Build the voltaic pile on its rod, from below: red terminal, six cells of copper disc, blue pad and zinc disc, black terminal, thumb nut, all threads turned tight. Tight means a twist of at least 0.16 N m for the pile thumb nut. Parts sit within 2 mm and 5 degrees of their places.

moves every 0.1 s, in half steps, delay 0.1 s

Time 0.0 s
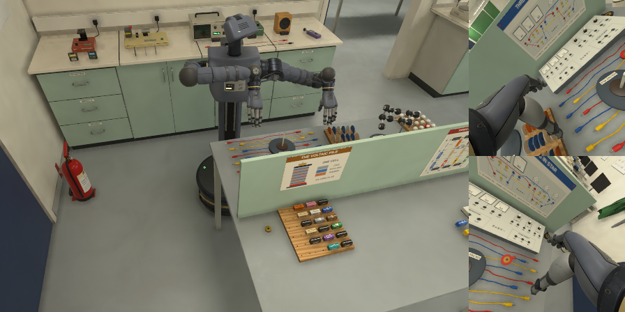C545 R534738563500600500510500401096t515488623i521606624m504606625r487607622l472604602e452688571 L627754591500600500490500600096t515512623i521394624m504394625r487393622l472396602e635752679

hold
B500500505
B499500518
L501500502 B499500536
B498500552
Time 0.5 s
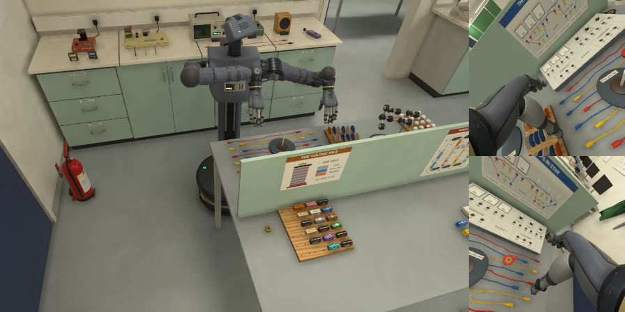C545 R537738564500600500513500401096t515488623i521606624m504606625r487607622l472604602e454688570 L629754595500600500487500599096t515512623i521394624m504394625r487393622l472396602e635752682

R505498504 L503500505 B498500562
L503500505 B497500567
B498500566
B498500560
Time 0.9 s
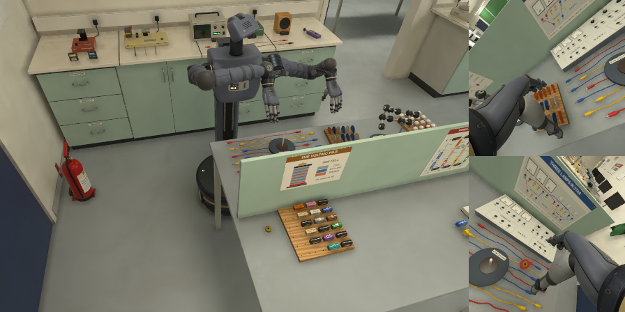C545 R557738573500600500531500405096t515488623i521606624m504606625r487607622l472604602e472688564 L641754621500600500469500595096t515512623i521394624m504394625r487393622l472396602e630752705

B498500548
L498500497 B498500532
B499500515
R496500497 L497498495
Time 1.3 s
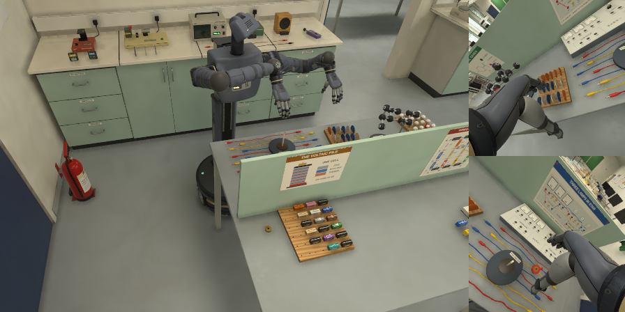C545 R568738582500600500543500410096t515488623i521606624m504606625r487607622l472604602e488688561 L646754640500600500457500590096t515512623i521394624m504394625r487393622l472396602e623753724

hold
hold
R500500500
hold
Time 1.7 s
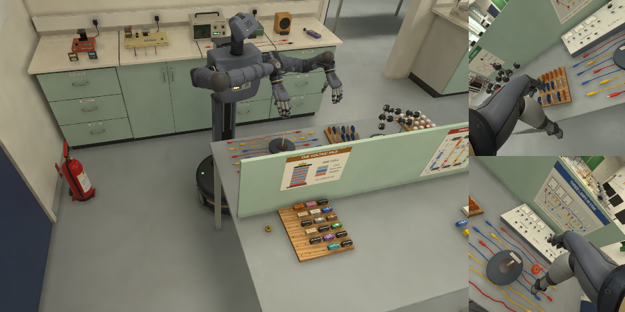C545 R568738581500600500543500410096t515488623i521606624m504606625r487607622l472604602e488688561 L645754639500600500457500590096t515512623i521394624m504394625r487393622l472396602e623752725

hold
hold
hold
Ri499500500m500495500r500499500
Ri497500500m500471496r500482501l500495503
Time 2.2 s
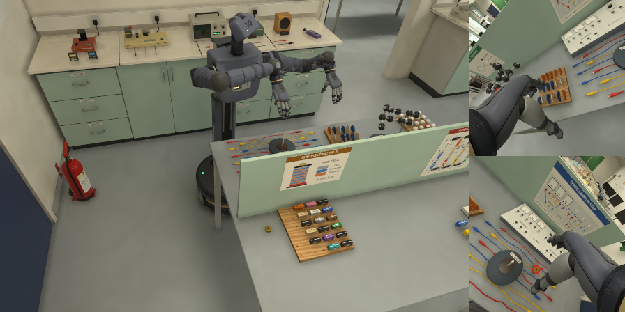C545 R568738581500600500543500410096t515488623i521606624m504606625r487607622l472604602e488688561 L645754639500600500457500590096t515512623i521394624m504394625r487393622l472396602e623752725

Ri495500500m501446477r501452490l503467506
Ri495500500m502446460r502437461l507440489
Rm502467455r502455449l507442460
Rm501489470r502481459l502469454
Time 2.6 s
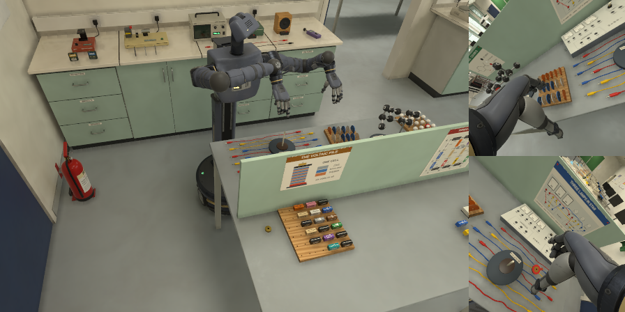C545 R568738581500600500543500410077t515488623i517605624m505555605r488559611l476571608e488688561 L645754639500600500457500590096t515512623i521394624m504394625r487393622l472396602e623752725

Rr501497482l501494468
Rr500499496l501501491
Rr500500495l501500496
hold
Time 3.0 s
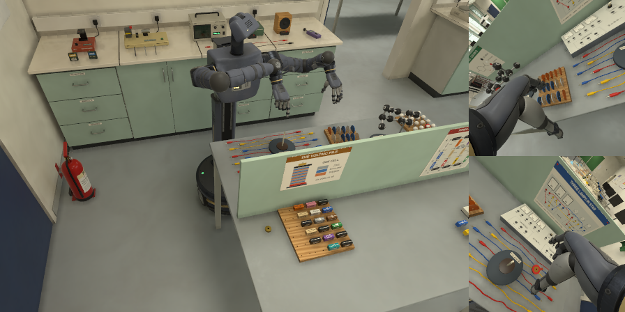C545 R568738581500600500543500410072t515488623i515605624m506544575r490540570l478539562e488688561 L645754639500600500457500590096t515512623i521394624m504394625r487393622l472396602e623752725

Rr500500498
Rr500500499
hold
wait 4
R485498511502504499500t500503501i500492502
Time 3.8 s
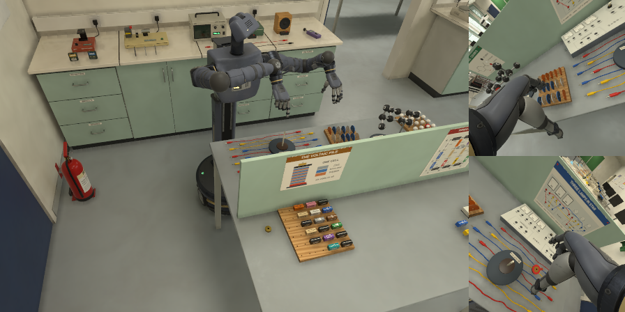C545 R568738581500600500543500410072t515488623i515605624m506544575r490540566l479539560e488688561 L645754639500600500457500590096t515512623i521394624m504394625r487393622l472396602e623752725

R469498522504512500500t500511502i500483500
R445496538506522499500t500511501i500484497e483472507
R429496549509530500500t500512500i500488492e475452516
R423496550511534499500t500508497e469440527
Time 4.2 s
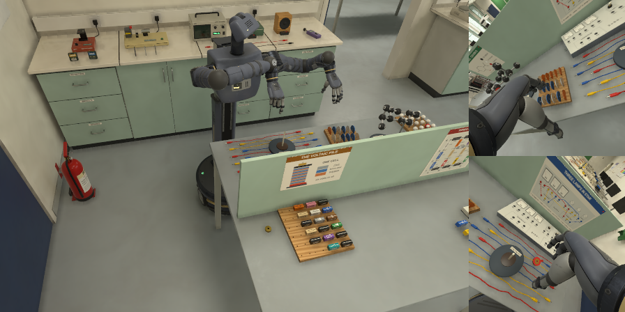C545 R560737587502600504532503405052t515498625i515588623m506544575r490540566l479539560e486685561 L645754639500600500457500590096t515512623i521394624m504394625r487393622l472396602e623752725

R427496546512536498500t500509492e471448526
R436496538511538499500t500510499i500493498m500500499r500501499l500500499e479466516
R446498530511538499500t500498502i500500499l501500500e483466519
R456500525511538499500t500500498i500501500l501500500e480460525
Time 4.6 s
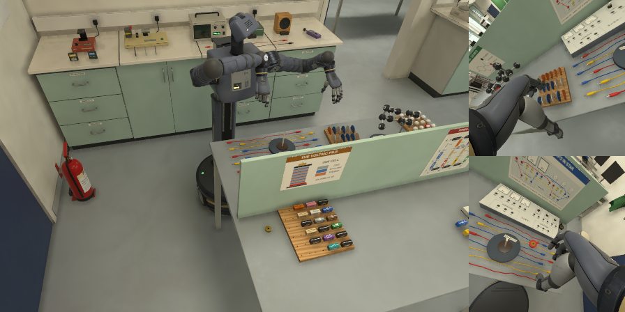C545 R545737597506599510506510401038t515509621i515582617m506544574r490540566l479539559e480675566 L645754639500600500457500590096t515512623i521394624m504394625r487393622l472396602e623752725

R462500519508538498500t497500495l500500501e485468522
R469502510505538497500t498502494r500500501e491482512
R477502504505538497500t500501497
R485506497503538498500
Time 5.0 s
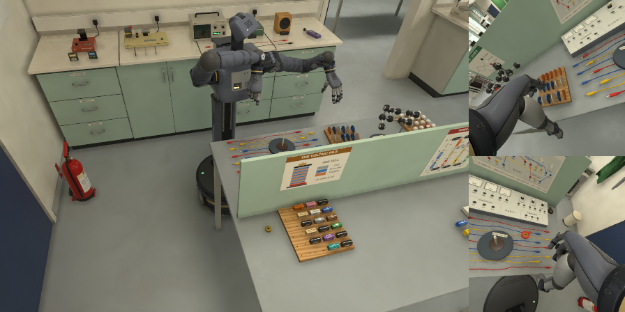C545 R538737600512598513479515403040t514509617i515584617m506544574r490541566l479539560e477669570 L645754639500600500457500590096t515512623i521394624m504394625r487393622l472396602e623752725

R491508492503538496500t501500499
R496510489501538497500
R500512484498538497500
R504516479496538497500
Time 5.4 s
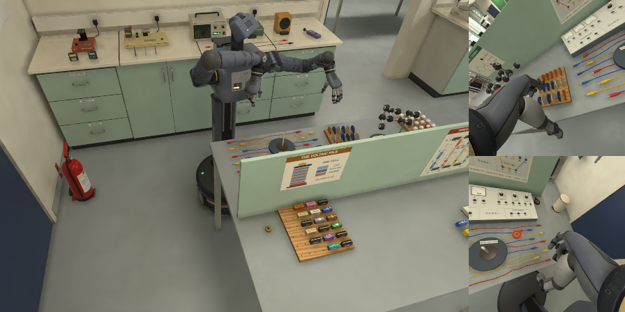C545 R536739598518598510453517414040t515509616i515584617m506544574r490540566l479539560e477668571 L645754639500600500457500590096t515512623i521394624m504394625r487393622l472396602e623752725

R510518476496538497500
R514522472495538498500
R516524468493538499500e528502509
R518528467492538498500
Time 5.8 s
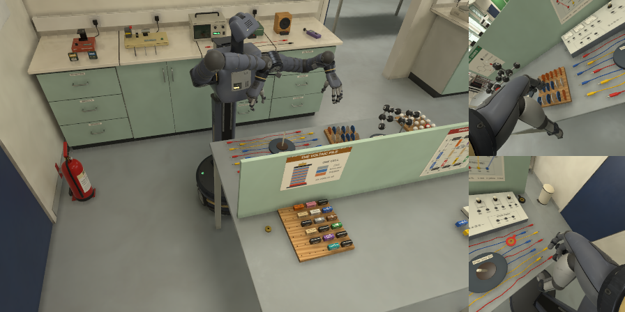C545 R539743592521598501430515430040t515509616i515584617m506544574r490540566l479539560e482669572 L645754639500600500457500590096t515512623i521394624m504394625r487393622l472396602e623752725

R520530466490538499500
R521534463489536501500
R523538459489536501500
R524542457488536500500e541542486
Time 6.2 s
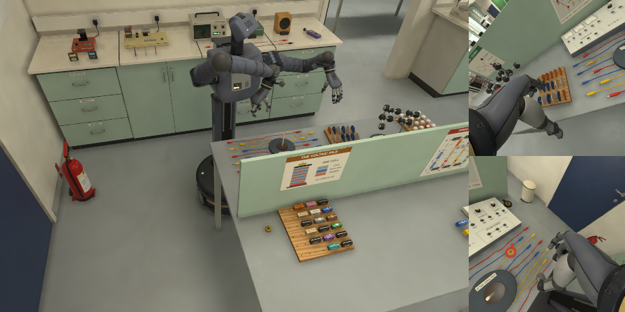C545 R543750584519597488414511451040t515509616i515584617m506544574r490540566l479539560e489671573 L645754639500600500457500590096t515512623i521394624m504394625r487393622l472396602e623752725

R524546457488536500500e540566473
R522552458488536502500e540580469
R522554458488536502500e538588469
R522558458488536502500e535592473
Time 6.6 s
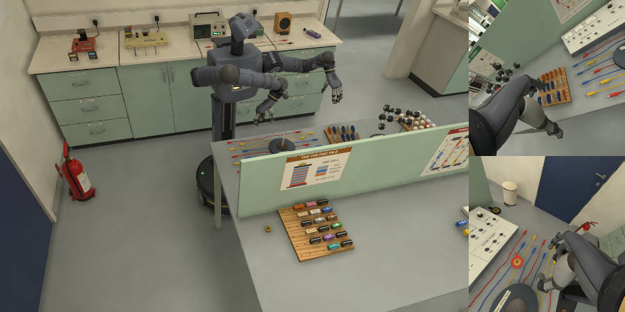C545 R548760574513596476403507475040t515509616i515584617m506544574r490540566l479539560e498683569 L645754639500600500457500590096t515512623i521394624m504394625r487393622l472396602e623752725

R521564456488536502500e531596478
R518570458486536503500e530606483
R516574459487536505500e524612489
R511580459489536504500e528600500
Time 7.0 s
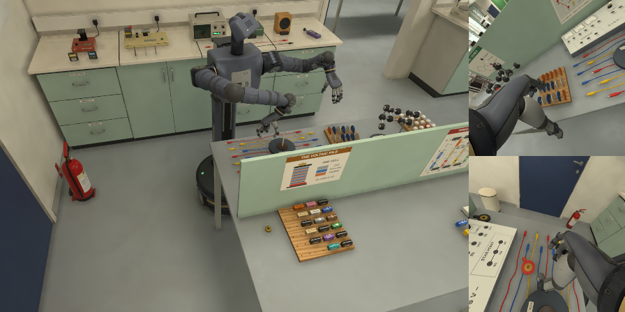C545 R552774565502594465400503502040t515509616i515584617m506544574r490540566l479539560e505704564 L645754639500600500457500590096t515512623i521394624m504394625r487393622l472396602e623752725

R510582460489536504500e526584510
R507584464489532504500e526576518
R504582470492528502500m500500501e521574518
R502564483496516500500e510556513
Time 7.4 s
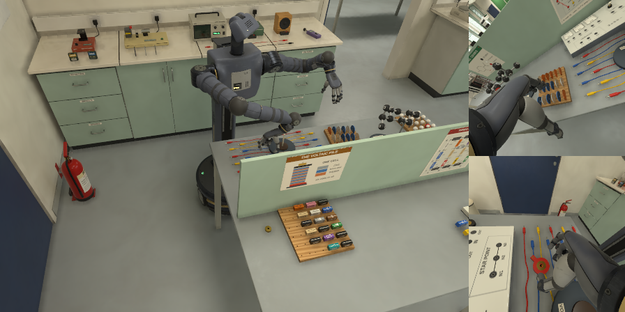C545 R553792556488591459404500527040t515509616i515584617m506544574r490540566l479539560e511724566 L645754639500600500457500590096t515512623i521394624m504394625r487393622l472396602e623752725

R499544494e504540507
R498522501
R498506501
hold
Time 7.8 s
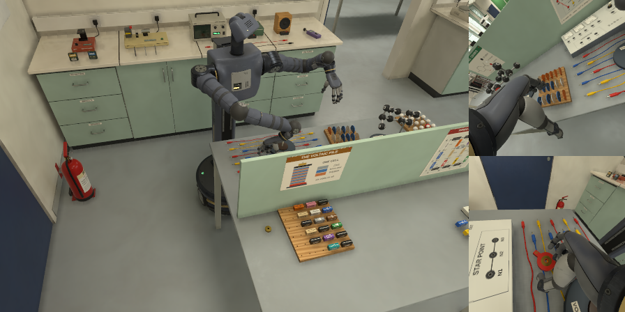C545 R553800555486590459405500532040t515509616i515584617m506544575r490540566l479539560e512734568 L645754639500600500457500590096t515512623i521394624m504394625r487393622l472396602e623752725

R502500499500500500500
R500500500
hold
hold
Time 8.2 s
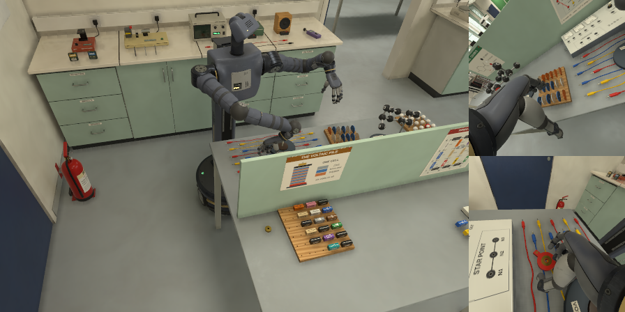C545 R553800555486590459405500532040t515509616i515584617m506544575r490540566l479539560e512733568 L645754639500600500457500590096t515512623i521394624m504394625r487393622l472396602e623752725

hold
R490512503
R482524505e486522492
R481536506e485536494
R487540505e487540501
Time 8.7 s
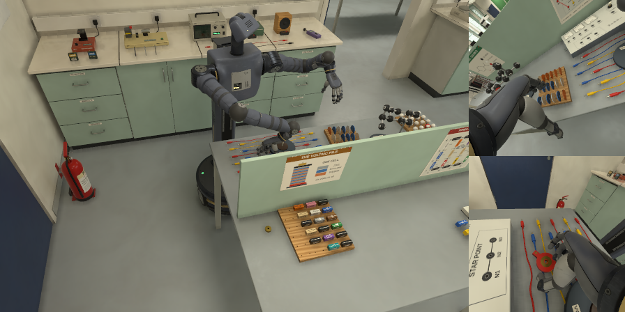C545 R552802556486590459405500532040t515509616i515584617m506544575r490540566l479539560e511735567 L645754639500600500457500590096t515512623i521394624m504394625r487393622l472396602e623752725

R493532504
R497518502
R500510500
R500512500
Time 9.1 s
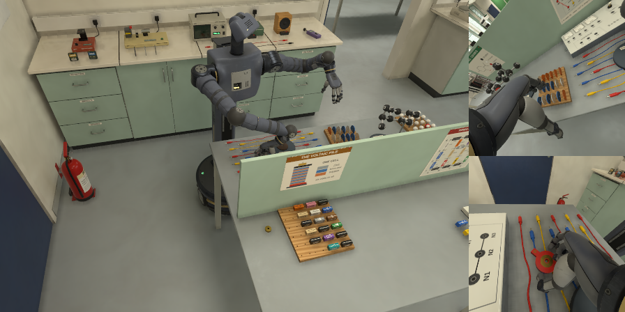C545 R550808556486590459405500532039t515509616i515584617m506544575r490540566l479539560e509741567 L645754639500600500457500590096t515512623i521394624m504394625r487393622l472396602e623752725

hold
Rt499499501i499500500
Rt498499501
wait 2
R501512497t497498501i498500501
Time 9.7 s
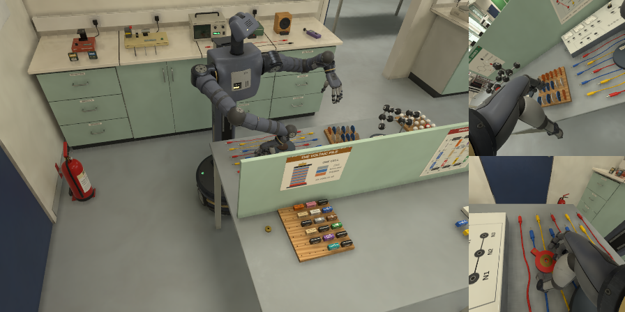C545 R550809556487590458405501531039t516509616i516585617m506544575r490540566l479539560e509741567 L645754640500600500457500590096t515512623i521394624m504394625r487393622l472396602e623752725

R501514497t498502497i499496494
R501518497t499504493i500495493
R502522499t499505493i500495493
Rt499505494i501496495
Rt499505497i501495498
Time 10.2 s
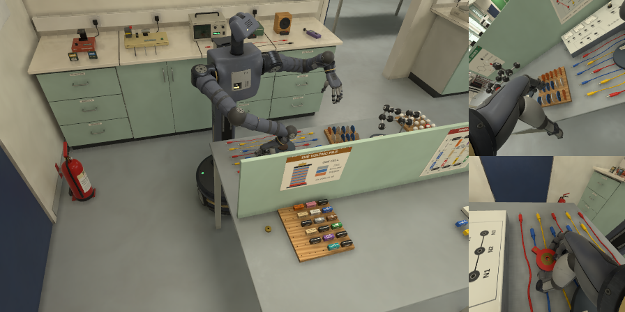C545 R551810556487590458405501532034t517513610i516580610m506544575r490540566l479539560e510742568 L645754639500600500457500590096t515512623i521394624m504394625r487393622l472396602e623752725

Rt499505498i500495499
Ri500495500
Rt499502500i500498500m500500499r500500499l500500499
Rt500503500i501496499m500500497r500500497l501500497
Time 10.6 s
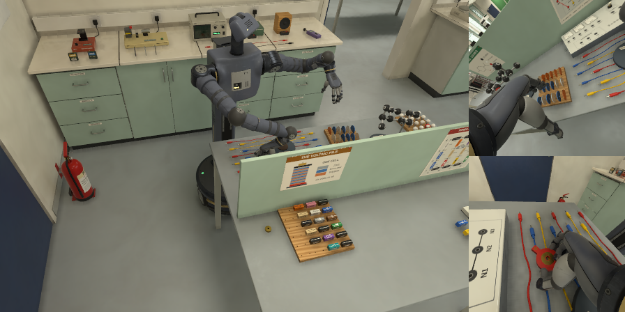C545 R550811556486590459405500532028t517517607i516577608m506544575r490540566l479539560e510742568 L645754639500600500457500590096t515512623i521394624m504394625r487393622l472396602e623752725

hold
R500496500t500504499i501495499m501500497r500500497
R499488498t499504499m501500497r500500497l501500497
R499476498
R500466500500498500500i500495499m500500497r500500497
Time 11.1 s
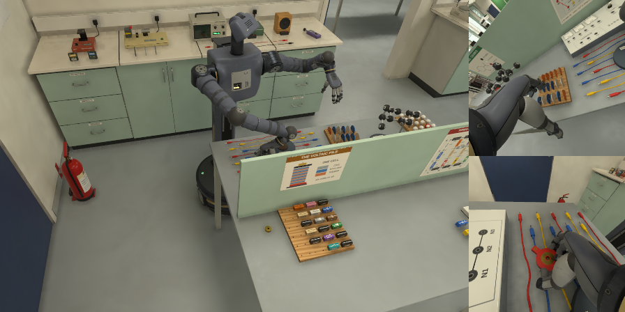C545 R550810556486590459405500532027t517518607i517577607m507544571r490540563l479539557e510742568 L645754639500600500457500590096t515512623i521394624m504394625r487393622l472396602e623752725

R499460503500488500500m500500497r500500497l500500498e495466487
R499458503500478500500e491458484
R499464503500470500500m500500497r500501498l500501498e487464485
R500472504499464498500e484476484
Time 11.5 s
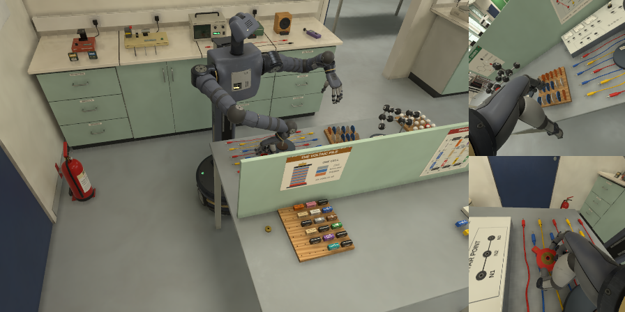C545 R550802556490590458403500523027t516518607i516577608m507544567r490540559l479539554e508735565 L645754639500600500457500590096t515512623i521394624m504394625r487393622l472396602e623752725

R501476506499462498500e482482485
R503474505500462500500m500501499r499501499l500501499e483482486
R507472508498462501500e488480491
R506474510497462499500e488482491
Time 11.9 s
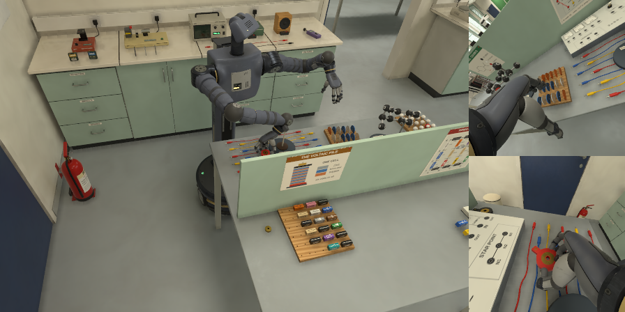C545 R551796557503590456400501496027t516518607i516577608m507544565r490541558l479540553e505731562 L645754639500600500457500590096t515512623i521394624m504394625r487393622l472396602e623752724

R506472510499462498500e481484487
R509472511500462500500e485484490
R510472510497462499500e492466493
R511472512497462499500e496440497
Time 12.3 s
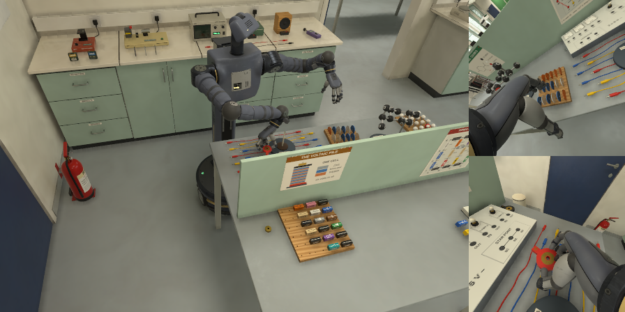C545 R553790560516589458405502468027t516518607i516577608m507545565r490542558l479541552e502727560 L645754639500600500457500590096t515512623i521394624m504394625r487393622l472396602e623752725

R511470512500462500500e498432501
R512468514500462500500e494438501
R512470514500462500500e492444502
R512472514498462501500
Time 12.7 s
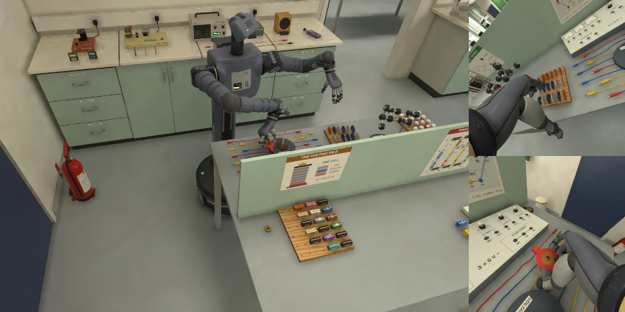C545 R557784562528589463418502442027t516518607i516577608m507545565r490542558l479541552e501714559 L645754639500600500457500590096t515512623i521394624m504394625r487393622l472396602e623752725

R515470514498460501500
R516472516500460500500
R516472516499462498500
R516474516499462498500
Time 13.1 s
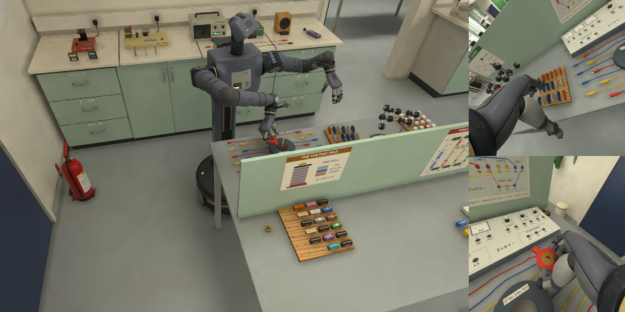C545 R560778566537589472439501421027t516518607i516577608m507545565r490542558l479541552e498706559 L645754639500600500457500590096t515512623i521394624m504394625r487393622l472396602e623752725

R516474516498462501500
R518476515498462501500e476490490
R518478515500462500500
R517482514500462500500
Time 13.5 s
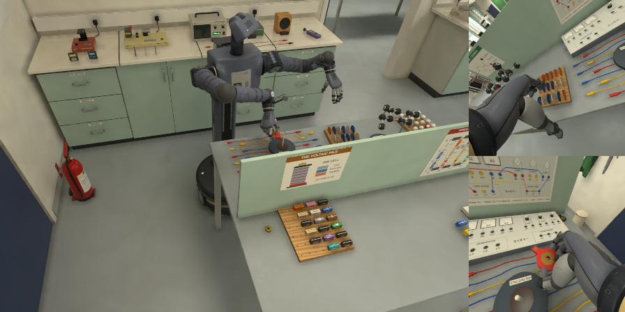C545 R564772570543588482463499407027t516518607i516577608m507545565r490542558l479541552e494701559 L645754639500600500457500590096t515512623i521394624m504394625r487393622l472396602e623752725

R517484514498460501500t501503500r500501500
R517486514499460503500
R517490514501462502500
R516494512500462500500
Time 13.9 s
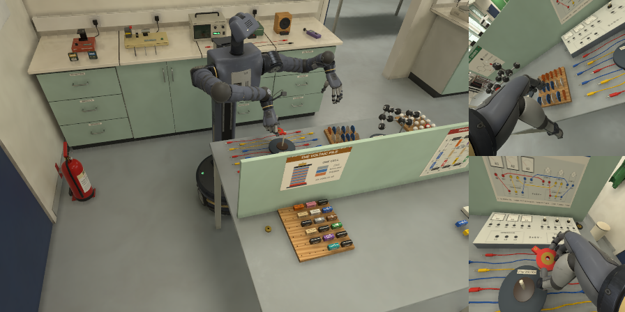C545 R568769573545589495492499400028t517518607i516576608m507545565r490542558l479541552e489699557 L645754639500600500457500590096t515512623i521394624m504394625r487393622l472396602e623752725

R513500511500462500500
R512502509501462502500
R510508506501462502500
R509514504501462502500
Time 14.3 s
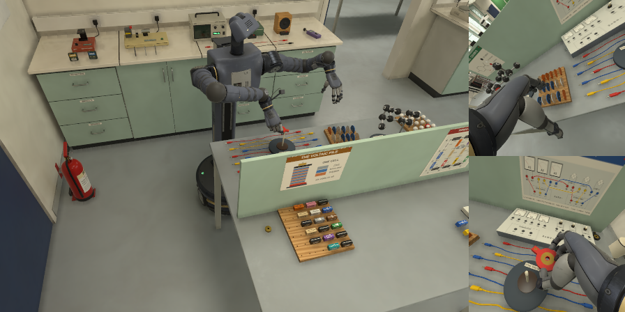C545 R571769576544589508520499402028t517517607i516576608m507545565r490542558l479541552e483698555 L645754639500600500457500590096t515512623i521394624m504394625r487393622l472396602e623752725

R507522501501462502500
R504526500501466502500
R502528499500478500500
R500530500500490500500
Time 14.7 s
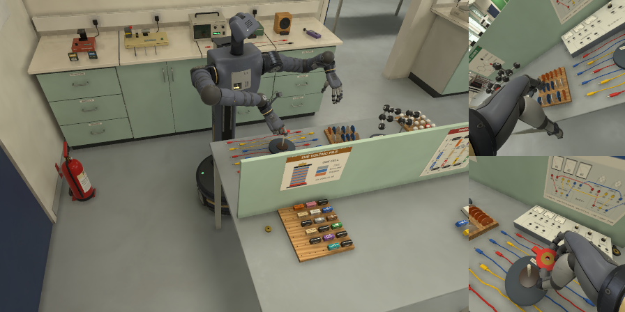C545 R573773577539590520546500411028t517517607i516576608m507545565r490542558l479541552e477701553 L645754639500600500457500590096t515512623i521394624m504394625r487393622l472396602e623752725

R501520502
hold
hold
hold
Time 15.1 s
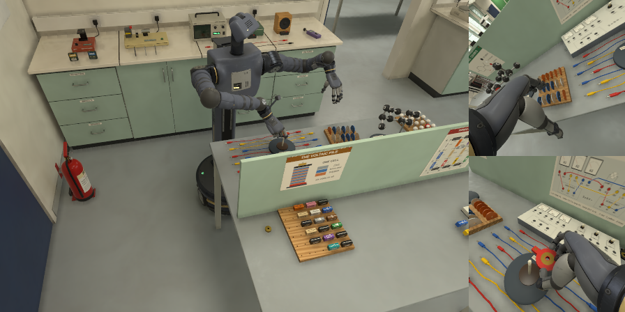C545 R573777578538590521550500413028t517517607i516576608m507545565r490542558l479541552e477704552 L645754639500600500457500590096t515512623i521394624m504394625r487393622l472396602e623752725

hold
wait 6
R505500509e508494502
R513500518e522494506
R520498528
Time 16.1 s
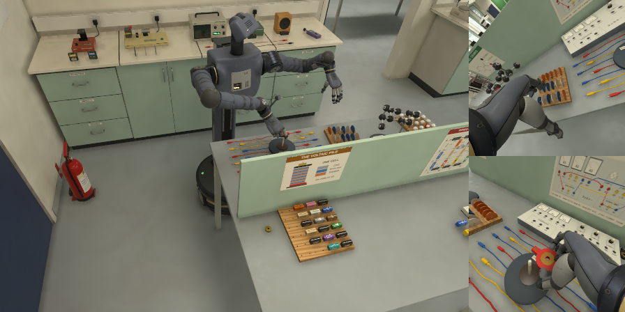C545 R573777578538590522549500413028t517517607i516576608m507545565r490542558l479541552e478704552 L645754639500600500457500590096t515512623i521394624m504394625r487393622l472396602e623752725

R523498533
R519500530
R515500523
R509504511
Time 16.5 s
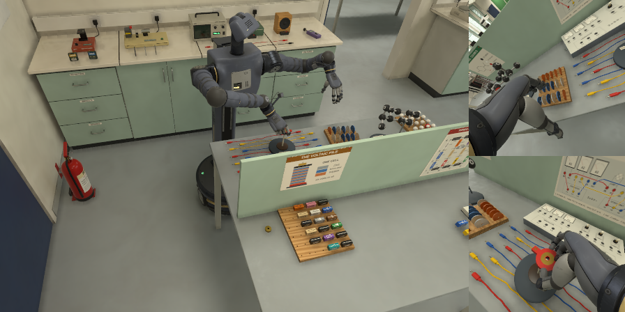C545 R578777584538590521549500413028t517517607i516576608m507545565r490542558l479541552e485704554 L645754639500600500457500590096t515512623i521394624m504394625r487393622l472396602e623752725

R503508501
R502510495
R502510495
R501508497
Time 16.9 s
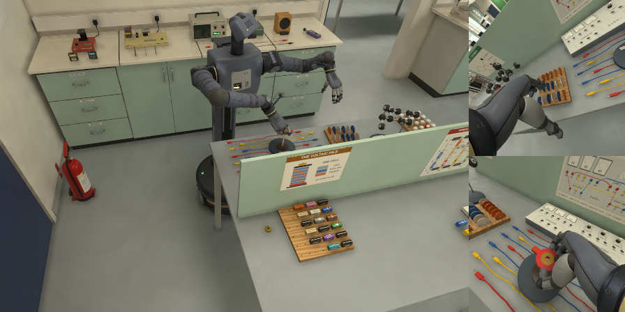C545 R579779585538590521549500413028t517517607i516576608m507545565r490542558l479541552e487705554 L645754639500600500457500590096t515512623i521394624m504394625r487393622l472396602e623752725

R500504500
R498502501
hold
hold
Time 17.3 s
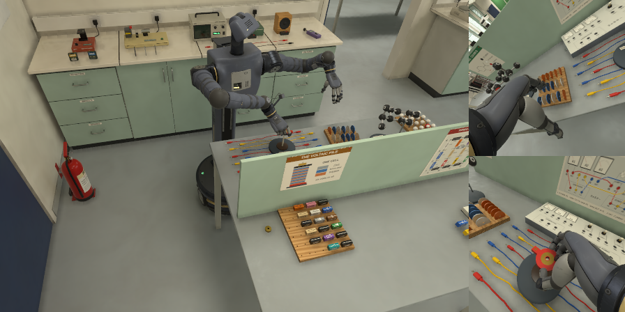C545 R579780585538590521549500413028t517517607i516576608m507545565r490542558l479541552e487706554 L645754639500600500457500590096t515512623i521394624m504394625r487393622l472396602e623752725

R500500500
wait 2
R500502500
R500504500
hold
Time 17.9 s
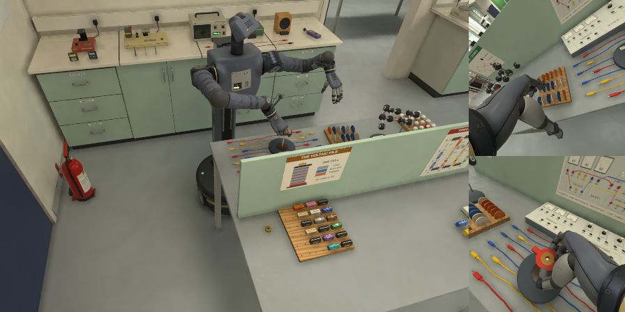C545 R579780585538590521549500413028t517517607i516576608m507545565r490542558l479541552e487706554 L645754639500600500457500590096t515512623i521394624m504394625r487393622l472396602e623752725

hold
hold
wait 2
R500504500
R500508500
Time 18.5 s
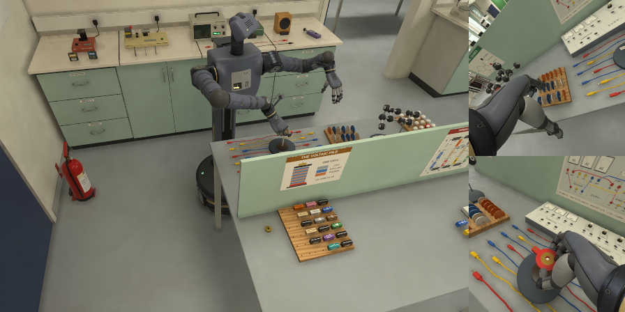C545 R579781585538590521549500413028t517517607i516576608m507545565r490542558l479541552e487707554 L645754639500600500457500590096t515512623i521394624m504394625r487393622l472396602e623752725

R498508501
hold
hold
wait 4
R500512500
